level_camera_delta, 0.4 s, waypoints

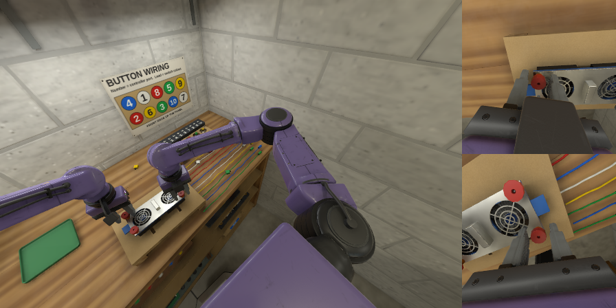R -192 534 300, 0 100 0, 84 0 54, 36. L -369 535 216, 0 100 0, 84 0 54, 36. Base. Camera 629, 0 72 69, 100 0 0

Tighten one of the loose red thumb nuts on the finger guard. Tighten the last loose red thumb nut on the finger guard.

R500500500500390500500 L500500500500390500500 B500500500
